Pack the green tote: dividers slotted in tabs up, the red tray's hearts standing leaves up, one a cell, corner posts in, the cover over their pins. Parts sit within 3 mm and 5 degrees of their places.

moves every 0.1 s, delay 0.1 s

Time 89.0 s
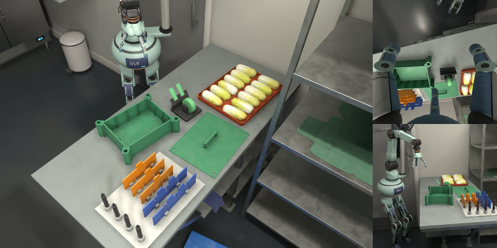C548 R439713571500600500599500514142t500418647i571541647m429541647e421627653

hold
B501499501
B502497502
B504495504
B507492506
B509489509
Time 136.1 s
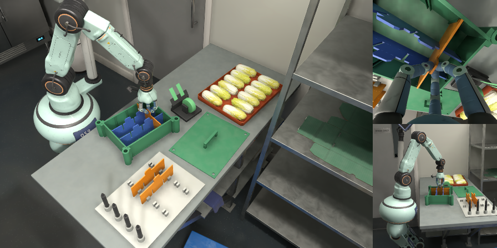C548 R455761506497600503574500567000t500490646i505504644m495504646e396636506

R500504500
hold
hold
hold
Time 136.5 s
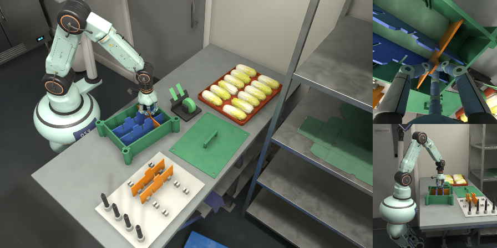C548 R455763506497600503574500567000t500490646i505504644m495504646e397636506

R500500500t500514492i484490488m517489487
Rt500499500i499500500m501500500
Rt500498500i502501500m498501500
Rt500496500i503502500m497502500
Rt500495500i505502500m493504500
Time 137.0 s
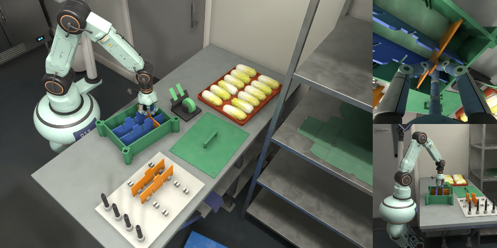C548 R455763506497600503574500567003t500487646i507505645m494505646e397636506

Rt500495500i506502501m493503500
Rt500498500i505502501
Ri504502501m496501500
R500497500m498501501
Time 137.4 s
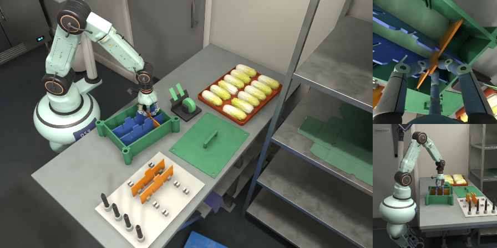C548 R455763506497600503574500567016t500482646i513507646m487508646e397636506

R500492500
R500485498500501500500
R500477493500504500500
R501476486500508500500t500496501i504502501m497502500
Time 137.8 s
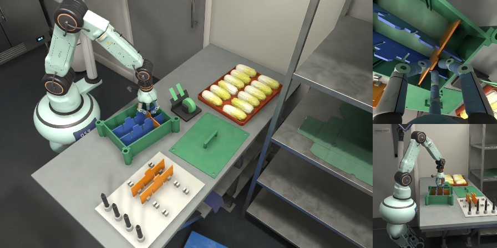C548 R455758505497600503575500566018t500483646i515508646m485509647e395635506

R502480477500513500500
R503485469499516501500t500497500i503502500
R503489465499517501500
R503492463499518500500m499500500
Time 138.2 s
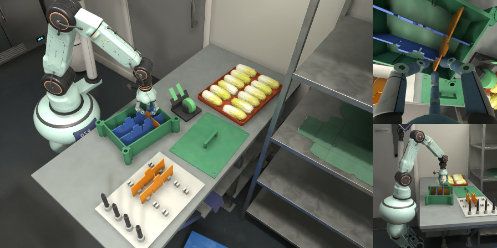C548 R456750495498600503586501550025t500479647i518510647m483510647e390633504

R502494463499518500500
R502495463499518500500
R503496462499518500500
R503497462499517500500
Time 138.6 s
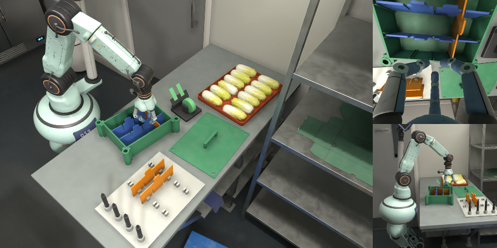C548 R457747478498600503597501525026t500479646i518511646m482510647e390634500

R503497463499517500500
R503498463499518500500
R503499463499517500500
R503499462499517500500
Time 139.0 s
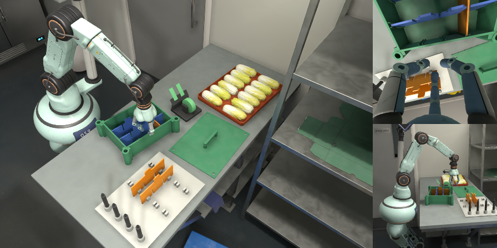C548 R458746464499600503600501502026t500479646i518511646m482510647e393636494

R503499462498518500500
R503500462499518500500
R503501462499518499500
R503501462499518499500
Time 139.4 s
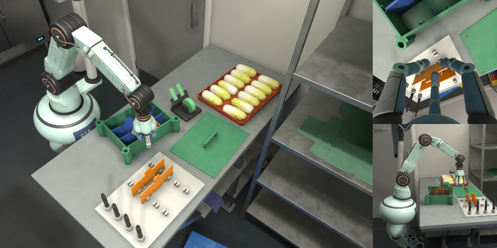C548 R459746445499600502596501472026t500479646i518511646m482510647e396640487

R502502463499517500500
R502504464499517500500
R503506465499517500500
R503509469499515500500
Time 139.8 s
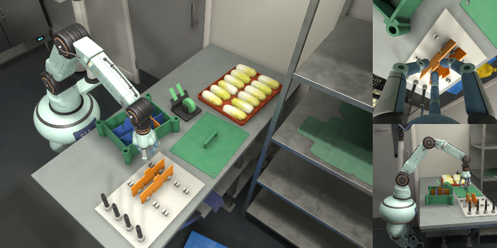C548 R460747429500600501585501448026t500479646i518511646m482510647e400646479

R502512477499512500500
R501512487499507500500
R500509494499503500500
R500504498
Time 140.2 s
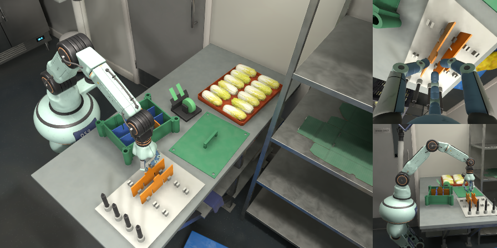C548 R461752421500600501577501436026t500479646i518511646m482510647e403652473

R500502500
hold
hold
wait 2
R500503500
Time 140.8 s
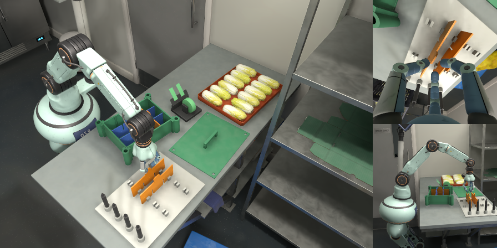C548 R461753421500600500576500436026t500479646i518511646m482510647e403652473

R500507500
R501513499
R501517499
R501517499
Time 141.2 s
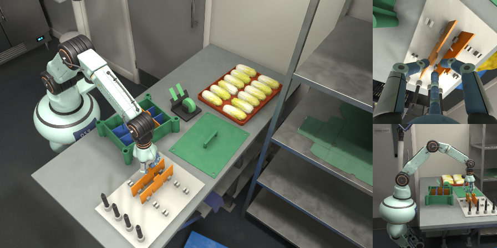C548 R461756420500600500577500436026t500479646i518511646m482510647e404653472

R500515500t500504500i496498500m505497499
R500511500
R500506500t500504500i496498500m505497500
Rt500504500i496497500m504498500
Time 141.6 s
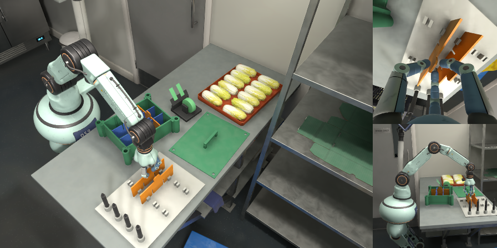C548 R462762420500600500577500436020t500482646i516509646m485509646e406656470

Rt500504500i496497500m504498500
Rt500504500i496497500m504498500
Rt500504500i496498500m504498500
Rt500504500i496498500m504498500
